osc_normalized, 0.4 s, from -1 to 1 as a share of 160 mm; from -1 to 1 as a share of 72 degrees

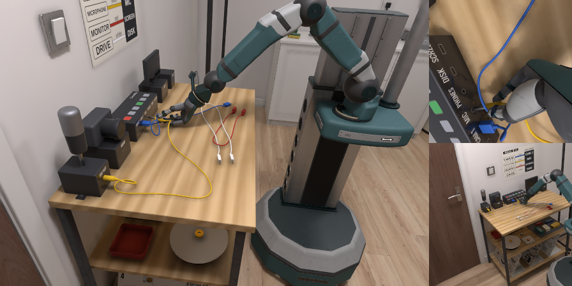R 176 -690 40, 34 -92 -19, -25 11 -96, 2, tips 13 34 125, 16 57 127, 7 45 64. Base. Camera 1029 -414 525, -83 -8 -55, -12 99 5

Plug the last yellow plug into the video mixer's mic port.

[0.001, 0.005, 0.008, -0.044, -0.051, -0.039, 1.00, 0.000, 0.000, 0.000, 0.000, 0.000, 0.000, 0.000, 0.000, 0.000, 0.000, 0.000, 0.000]
